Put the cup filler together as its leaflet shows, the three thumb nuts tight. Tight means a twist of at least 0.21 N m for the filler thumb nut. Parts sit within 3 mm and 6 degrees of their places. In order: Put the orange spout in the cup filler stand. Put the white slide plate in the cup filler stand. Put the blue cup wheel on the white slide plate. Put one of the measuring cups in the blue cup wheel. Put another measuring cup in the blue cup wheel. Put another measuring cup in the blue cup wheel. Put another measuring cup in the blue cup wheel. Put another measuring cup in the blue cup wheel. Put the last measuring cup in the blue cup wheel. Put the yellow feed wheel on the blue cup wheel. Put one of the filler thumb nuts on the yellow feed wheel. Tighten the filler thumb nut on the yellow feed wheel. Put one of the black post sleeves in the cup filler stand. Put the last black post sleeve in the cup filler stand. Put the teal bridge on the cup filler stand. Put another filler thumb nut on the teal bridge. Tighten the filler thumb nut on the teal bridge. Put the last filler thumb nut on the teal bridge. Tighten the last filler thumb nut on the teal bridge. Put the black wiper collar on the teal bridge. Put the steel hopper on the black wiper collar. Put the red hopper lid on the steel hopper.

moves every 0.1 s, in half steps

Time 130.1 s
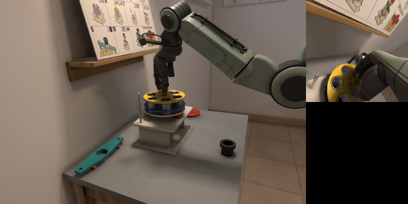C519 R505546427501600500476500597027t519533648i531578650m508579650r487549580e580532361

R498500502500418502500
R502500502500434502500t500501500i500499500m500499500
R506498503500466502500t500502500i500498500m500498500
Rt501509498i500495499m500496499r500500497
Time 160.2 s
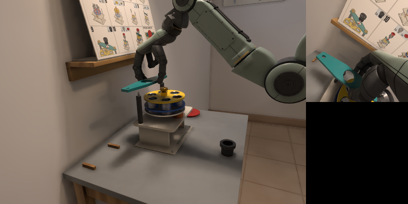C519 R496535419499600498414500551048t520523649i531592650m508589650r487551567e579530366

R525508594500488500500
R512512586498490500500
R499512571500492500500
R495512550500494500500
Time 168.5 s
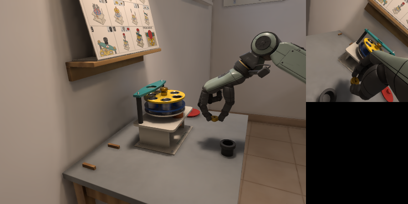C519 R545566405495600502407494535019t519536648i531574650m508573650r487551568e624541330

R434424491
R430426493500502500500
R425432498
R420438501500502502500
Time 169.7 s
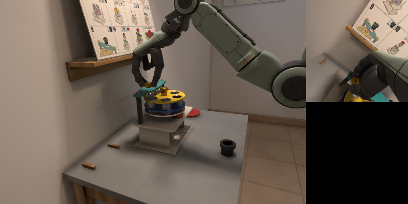C519 R490536410496600502409495541019t519536648i531574650m508573650r487551568e581532363

R446510514502502500500
R466514508
R485510503
R498506502
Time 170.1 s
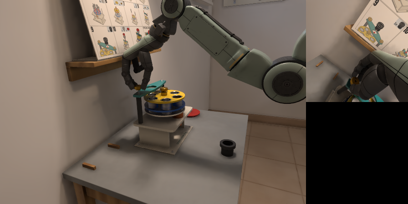C519 R483538412496600502409495541019t519536648i531574650m508573650r487551568e576529364

hold
R502500500500500502500
hold
hold
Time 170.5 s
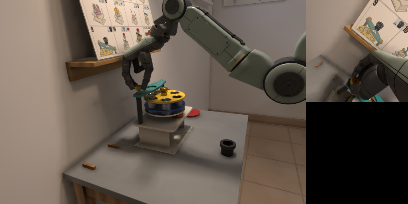C519 R483538412495600502409494541019t519536648i531574650m508573650r487551568e577530364

R498506502
R498510502
R500514500
R500514500
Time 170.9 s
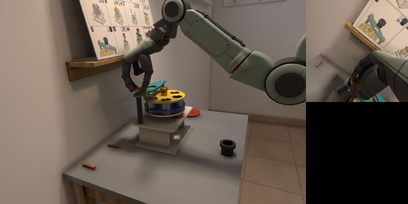C519 R483540412495600502409495541019t519536648i531574650m508573650r487551568e577530364

hold
hold
hold
R500504500500532500500
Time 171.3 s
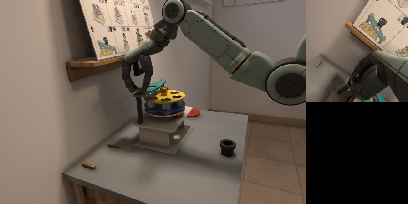C519 R483541412495600502411494544019t519536648i531574650m508573649r487551568e578530364

R500504500500564500500
R498504498500578500500
R498504498500580500500
R498504500500580498500
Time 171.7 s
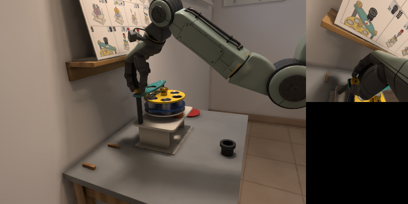C519 R483541412496600504449495586018t519536648i531574650m508573650r487551568e574530358

R498504500500582498500
R498502500500582498500
R500502500502578498500
R500500500502550498500
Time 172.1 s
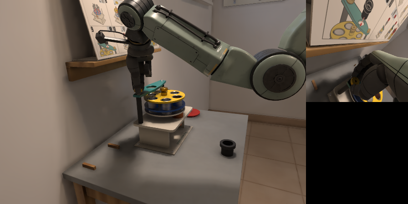C519 R483541412499600506504494600018t519536648i531574650m508573650r487551568e562523356

R500498500500520498500
R500496500
R500494500500500500500
hold
hold
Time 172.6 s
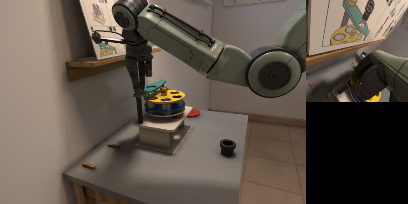C519 R483541412500600505508495600019t519536648i531574650m508573650r487551568e560522356

Rt502510498i499495499m500495499
Rt500501500i500499500m500499500
Rt500499500i500501500m500501500
hold
Rt500500499i500501499m500501499
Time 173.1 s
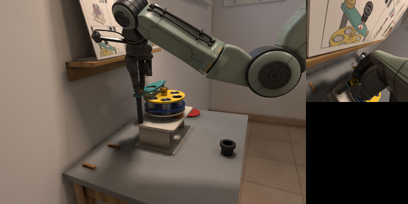C519 R483540412500600506508494600023t519534649i531575650m508575650r487551568e559522356

Rt500500499i500501500
Rt500499500i500502500m500502500
hold
R502500500500484500500t500497500i500503500m500503500
R502500500500448500500t501495500i500506500m500507500r500498505
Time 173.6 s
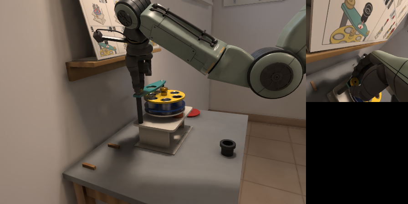C519 R483540412500600505498495600027t518532648i531578650m508578650r487551568e561522356

R502500500500424500500t501496500i500506500r500497508
R502500500500416500500r500497508
R502500500500416502500r500499507
R502500500500418502500
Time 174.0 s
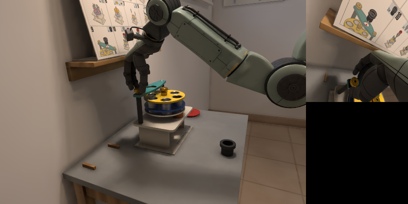C519 R483540412497600504446495584036t519529648i531583650m508583650r487548577e573529358

R502500500500420502500
R499502496498430500500r500500501
R488506479495460495500r500500501
R485510462496488491500
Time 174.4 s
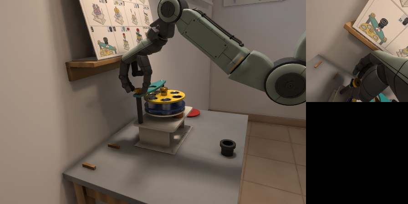C519 R482541409498600501413498549036t519528649i531583650m508583650r487548579e576530362

R509508453497498493500
R531502465
R528498501
R518500536
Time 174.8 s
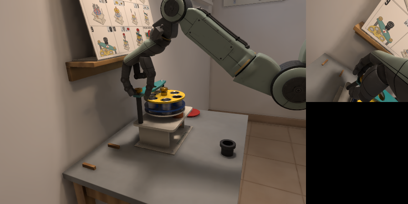C519 R485541404499600500412499548040t519528649i531583650m511590652r487548580e578531359

R518502552m498493498
R530502555m497489497
R542500545m497485496
R536500535i497493499m499488496
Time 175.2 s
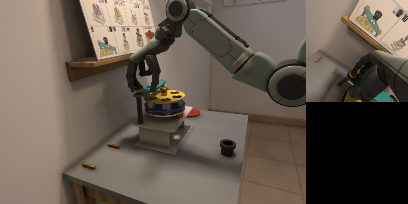C519 R490541414499600500413499549041t519528649i533596651m508581649r487548580e579531363

R495502524i496485498m500499500
R459502502i497485498m501503501
R444500461i499490499m501505502
R456500431
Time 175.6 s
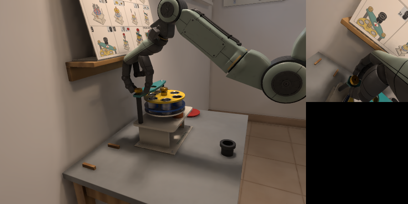C519 R483542411500600500413500549034t519528649i530579649m508583649r487548580e576529364

R497500432i500499500
R528498459i501504500
R528498503i501506501
R517500538m499496499
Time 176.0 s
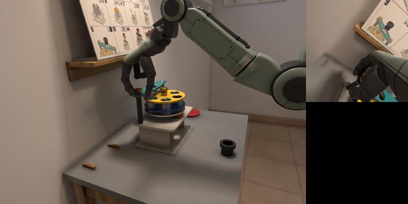C519 R485541404499600500412499548039t519529649i530582650m511591651r487548580e578531359

R518502554m498493498
R530502555m497488497
R540500544m497485497
R534500533i498492499m498488497
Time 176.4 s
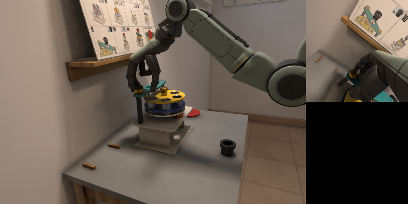C519 R489541413499600500412499548042t519528649i533596651m508582649r487548580e579531363

R496502522i497485498m499499500
R458502504i498485497m501503501
R444502463i499490498m501505501
R456500431m501503501
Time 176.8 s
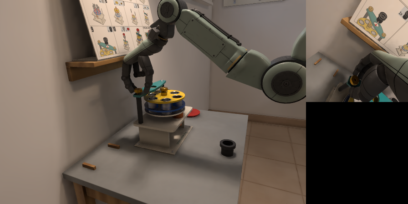C519 R484542413500600500413500549034t519528649i530580649m508582649r487548580e575529364

R499498433i500499500
R530498461i501504501
R526500503i501505501
R516502536
